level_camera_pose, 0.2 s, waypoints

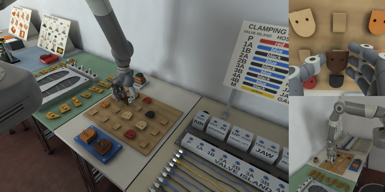R -100 601 772, -1 100 1, -79 -1 62, 46, tips 0 -35 175, 30 31 178, 0 34 178, -30 31 178. Base. Camera 1451, 0 60 80, 100 -1 0
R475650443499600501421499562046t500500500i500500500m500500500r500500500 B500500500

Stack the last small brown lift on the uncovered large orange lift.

R471644436499600501421499562032t500502499m500496499 B500500499
